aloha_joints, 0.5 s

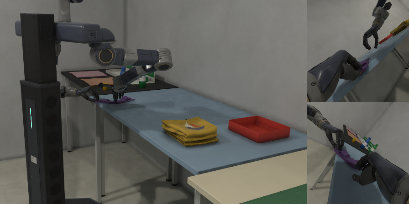R joints 27 82 -128 112 -17 -40 107, 419 52 48, 28 32 -91, 61 67 42, 20, tips 15 29 124, 21 64 125, 4 65 125, -13 65 122, -28 67 109. L joints 83 11 -48 75 97 -96 -98, 419 226 12, 40 -68 -62, -31 53 -79, 0, tips 15 -37 125, 21 -52 126, 4 -51 126, -13 -49 122, -28 -49 110. Torso joints 546. Base. Camera -1016 -1417 564, 75 61 -25, 64 -77 2
[1.450, 0.198, -0.838, 1.309, 1.685, -1.681, -1.702, 0.00, 0.015, -0.037, 0.125, 0.021, -0.052, 0.126, 0.004, -0.051, 0.126, -0.013, -0.049, 0.122, -0.028, -0.049, 0.110, 0.465, 1.428, -2.238, 1.946, -0.298, -0.706, 1.860, 0.21, 0.015, 0.029, 0.124, 0.021, 0.064, 0.125, 0.004, 0.065, 0.125, -0.013, 0.065, 0.122, -0.028, 0.067, 0.109, 0.546, 0.000, 0.000, 0.000]

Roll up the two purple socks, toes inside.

[1.455, 0.196, -0.846, 1.388, 1.614, -1.663, -1.629, 0.00, 0.016, -0.056, 0.119, 0.020, -0.041, 0.122, 0.004, -0.043, 0.123, -0.013, -0.047, 0.122, -0.028, -0.049, 0.110, 0.466, 1.428, -2.238, 1.946, -0.298, -0.706, 1.860, 0.21, 0.015, 0.029, 0.124, 0.021, 0.065, 0.126, 0.004, 0.065, 0.126, -0.013, 0.065, 0.121, -0.028, 0.066, 0.110, 0.546, 0.000, 0.000, 0.000]
